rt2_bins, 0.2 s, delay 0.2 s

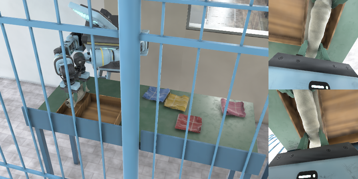R 672 -111 120, -4 0 -100, 19 98 0, 35. L 558 -89 118, 10 -2 -100, -19 -98 0, 36. Base. Camera 2004 446 1170, -81 -11 -58, -13 99 0

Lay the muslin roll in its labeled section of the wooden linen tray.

0 128 128 128 128 128 128 197 128 128 128 128 128 128 193 129 123 129
